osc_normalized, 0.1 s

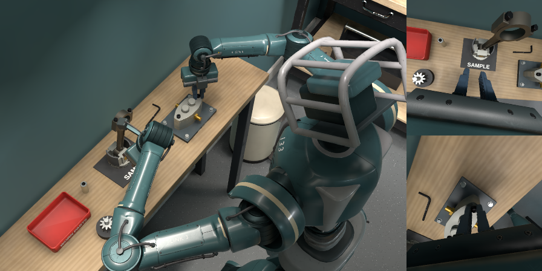R 530 -107 77, -1 1 -100, -56 -83 0, 12. L 466 233 156, 47 1 -88, 1 -100 0, 22. Base. Camera -155 707 1320, 37 -46 -81, -74 -67 4

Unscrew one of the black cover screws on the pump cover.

[0.000, 0.000, 0.000, -0.001, -0.002, 0.351, 1.00, 0.000, 0.000, 0.000, 0.000, 0.000, 0.000, 0.59, 0.000, 0.000, 0.000]
